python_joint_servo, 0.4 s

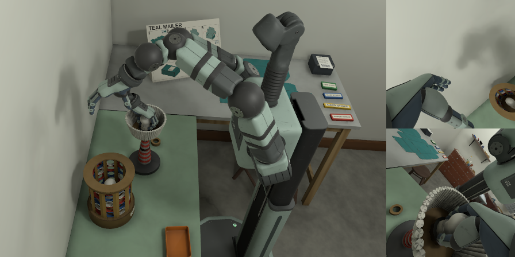R joints 126 0 -8 88 -33 -72 -148, 433 -208 242, 1 1 -100, -98 19 -1, 31, tips 12 18 104, 18 60 105, 4 63 105, -11 55 102. L joints 157 4 45 64 64 -44 -31, 547 102 617, 0 0 -100, -100 0 0, 81, tips 13 10 103, 18 -89 104, 3 -89 105, -11 -90 102. Torso joints 827. Base. Camera 496 928 1368, -16 -69 -70, -99 11 11
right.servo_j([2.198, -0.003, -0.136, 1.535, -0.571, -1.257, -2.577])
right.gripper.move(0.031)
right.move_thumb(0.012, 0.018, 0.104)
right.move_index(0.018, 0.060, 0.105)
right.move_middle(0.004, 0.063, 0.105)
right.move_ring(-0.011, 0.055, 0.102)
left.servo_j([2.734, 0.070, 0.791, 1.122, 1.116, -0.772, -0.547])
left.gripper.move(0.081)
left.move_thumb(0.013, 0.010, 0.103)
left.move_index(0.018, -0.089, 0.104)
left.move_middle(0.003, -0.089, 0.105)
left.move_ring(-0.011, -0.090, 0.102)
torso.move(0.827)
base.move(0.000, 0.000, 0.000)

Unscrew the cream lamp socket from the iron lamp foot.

right.servo_j([2.189, -0.240, -0.288, 1.534, -0.678, -1.251, -2.863])
right.gripper.move(0.016)
right.move_thumb(0.014, 0.042, 0.097)
right.move_index(0.017, 0.047, 0.102)
right.move_middle(0.004, 0.054, 0.103)
right.move_ring(-0.010, 0.054, 0.101)
left.servo_j([2.735, 0.072, 0.793, 1.125, 1.116, -0.770, -0.546])
